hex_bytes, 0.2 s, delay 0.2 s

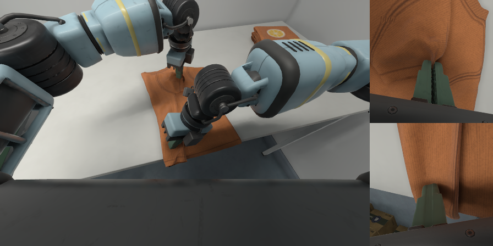R -35 350 127, -44 88 -16, 83 47 32, 0. L -22 333 415, -5 99 14, 34 -11 94, 3. Base. Head 0 60. Camera 1169, 0 87 50, 100 0 0

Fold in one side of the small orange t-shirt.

800800800800800800FF989D7857757CA8058CCF2A800800800800800
